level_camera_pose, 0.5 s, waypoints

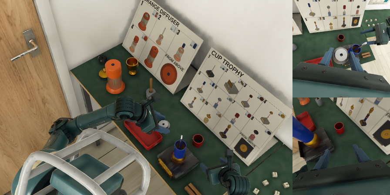R 256 1184 573, -21 68 70, 96 0 29, 71. L 65 1053 670, 66 74 16, 23 0 -97, 49. Base. Camera 2021, 0 80 60, 100 0 0
R564796393479568570596500529071 L516763418566574516523500403049 B500500500

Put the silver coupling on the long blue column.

L519751402567574510514501401039
